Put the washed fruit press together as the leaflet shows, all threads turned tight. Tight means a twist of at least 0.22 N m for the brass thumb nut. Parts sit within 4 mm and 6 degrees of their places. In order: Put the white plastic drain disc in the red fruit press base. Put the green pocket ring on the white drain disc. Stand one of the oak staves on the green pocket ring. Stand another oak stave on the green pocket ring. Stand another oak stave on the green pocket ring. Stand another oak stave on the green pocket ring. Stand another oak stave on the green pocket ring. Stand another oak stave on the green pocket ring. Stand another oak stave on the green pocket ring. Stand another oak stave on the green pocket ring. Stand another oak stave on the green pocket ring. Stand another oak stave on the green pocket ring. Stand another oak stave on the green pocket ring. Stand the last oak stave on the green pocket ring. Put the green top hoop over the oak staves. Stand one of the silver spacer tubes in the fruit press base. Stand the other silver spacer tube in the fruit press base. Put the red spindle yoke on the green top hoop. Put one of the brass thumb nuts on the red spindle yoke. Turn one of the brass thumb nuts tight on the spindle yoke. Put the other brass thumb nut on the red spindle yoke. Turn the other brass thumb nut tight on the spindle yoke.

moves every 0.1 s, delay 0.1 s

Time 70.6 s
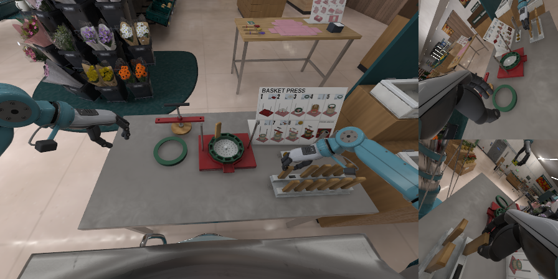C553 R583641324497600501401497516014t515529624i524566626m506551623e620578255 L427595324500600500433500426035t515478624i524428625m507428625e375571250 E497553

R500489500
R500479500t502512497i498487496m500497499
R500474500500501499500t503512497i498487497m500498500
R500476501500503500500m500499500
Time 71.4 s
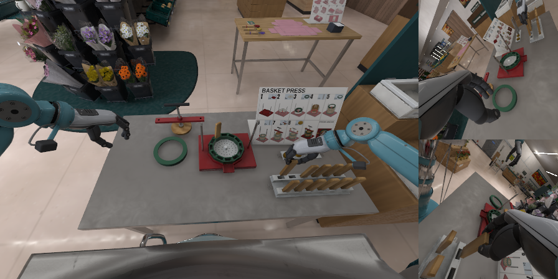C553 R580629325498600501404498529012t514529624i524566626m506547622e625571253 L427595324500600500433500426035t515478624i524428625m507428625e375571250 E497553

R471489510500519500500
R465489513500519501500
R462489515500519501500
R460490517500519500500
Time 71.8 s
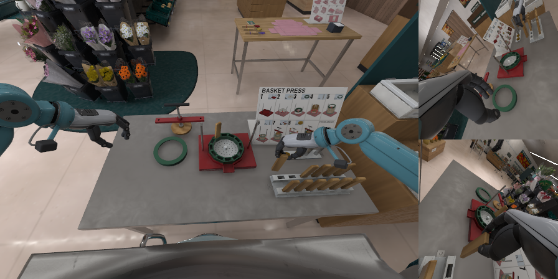C553 R568624329499600501416498554012t514529624i524566626m506547622e622575256 L427595324500600500433500426035t515478624i524428625m507428625e375571250 E497553

R458491518500519500500
R456492518500519500500
R455494519500519500500
R455495521501519500500t504513497i498487496
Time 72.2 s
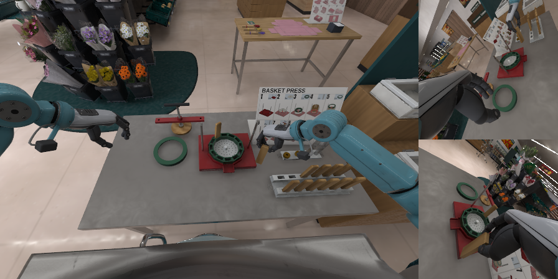C553 R550620337499600501433498575012t514529624i524566626m506547622e610585266 L427595324500600500433500426035t515478624i524428625m507428625e375571250 E497553

R455496522501519500500
R455497521501519500500
R456499521500519500500
R458501521500519500500
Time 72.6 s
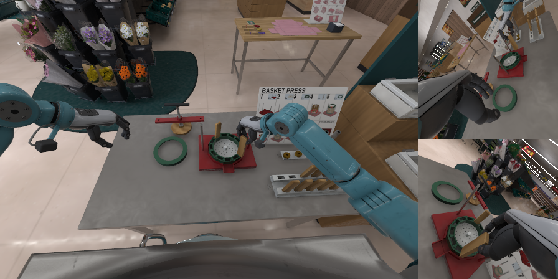C553 R531619346499600502456498590012t515529624i525566626m506547622e590593277 L427595324500600500433500426035t515478624i524428625m507428625e375571250 E497553

R460503520501519500500
R462505519501519500500
R465508518500519500500
R469510516500518499500
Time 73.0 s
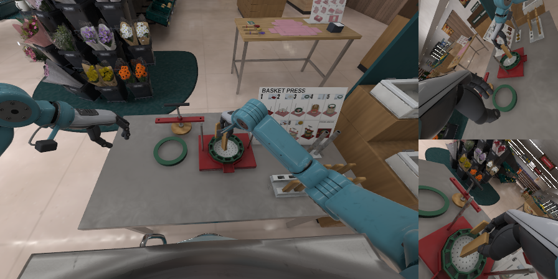C553 R514620355500600502483498599012t515529624i525566626m506547622e568595284 L427595324500600500433500426035t515478624i524428625m507428625e375571250 E497553

R476512513500518499500
R482512510501517500500
R490510506501513500500
R496507502500508500500
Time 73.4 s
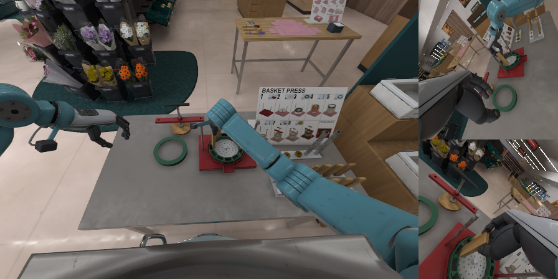C553 R504625360501600502508498600012t515529624i525566626m506547622e555594286 L427595324500600500433500426035t515478624i524428625m507428625e375571250 E497553

R499504500500504500500
R500502500
hold
hold
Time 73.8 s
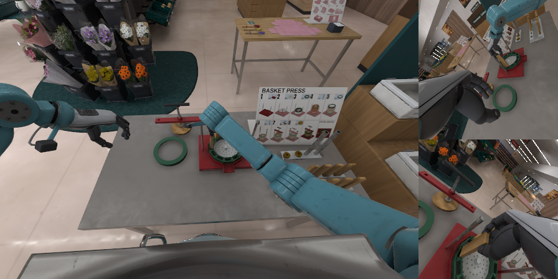C553 R504626360501600502514498599012t515529624i525566626m506547622e553594286 L427595324500600500433500426035t515478624i524428625m507428625e375571250 E497553

R500500500500501500500
R500501499501503499500
R499502499503505499500
R499504499
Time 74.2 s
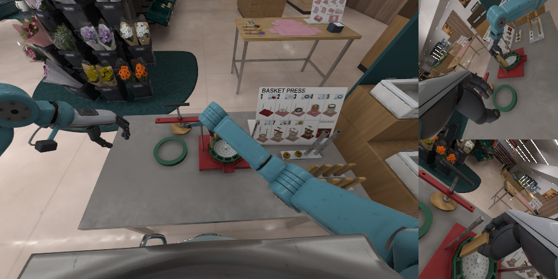C553 R504627360502600504518496598012t515529624i525566626m506547622e552594285 L427595324500600500433500426035t515478624i524428625m507428625e375571250 E497553

R499505500
R500505500
R500505500
R500505500
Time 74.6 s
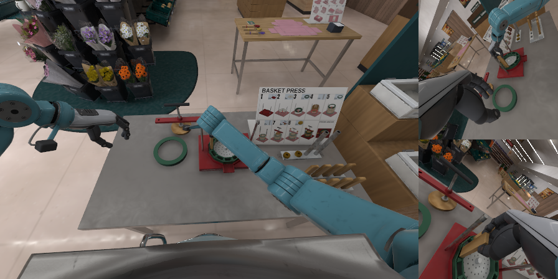C553 R504629360502600505518495598012t515529624i525566626m506547622e552595285 L427595324500600500433500426035t515478624i524428625m507428625e375571250 E497553

R500506500
R500506500
R500506500
R500505500
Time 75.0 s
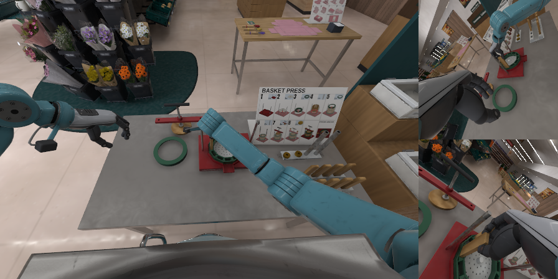C553 R504631360502600505518495598012t515529624i525566626m506547622e552595284 L427595324500600500433500426035t515478624i524428625m507428625e375571250 E497553

R499505500
R499506500
R500506500
R501506500
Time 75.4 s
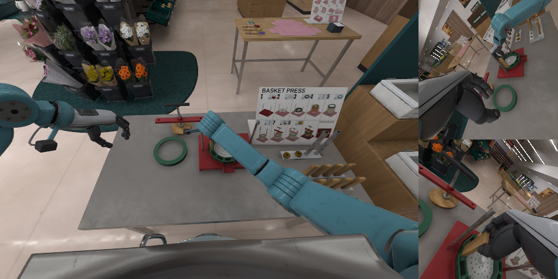C553 R503634360502600505518495598012t515529624i525566626m506547622e552595284 L427595324500600500433500426035t515478624i524428625m507428625e375571250 E497553

R501505500
R500503500
R500500500
hold
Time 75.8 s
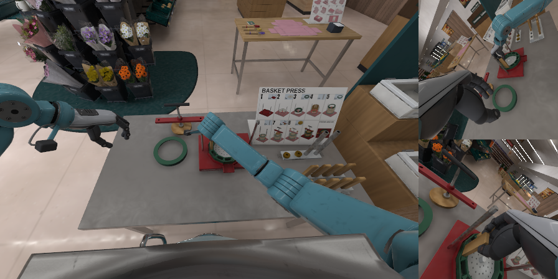C553 R503634360502600505518495598012t515529624i524566626m506547622e552595283 L427595324500600500433500426035t515478624i524428625m507428625e375571250 E497553

hold
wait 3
R501500500t504511497i498488496
R501499500t502504499i499495499
Rt500499500i500501500
